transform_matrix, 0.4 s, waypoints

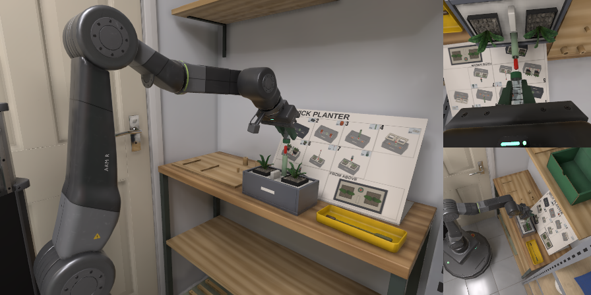R 458 466 203, 41 60 -69, -83 56 0, 19. Base. Camera 428 -360 357, -21 95 -24, 98 22 1
matrix: -0.388 -0.826 0.409 0.458 -0.570 0.564 0.598 0.466 -0.724 -0.001 -0.690 0.203; gripper: 0.019
base: 0.000 0.000 0.000

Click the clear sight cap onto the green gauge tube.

matrix: -0.388 -0.826 0.409 0.457 -0.570 0.564 0.598 0.466 -0.724 -0.001 -0.689 0.181; gripper: 0.000
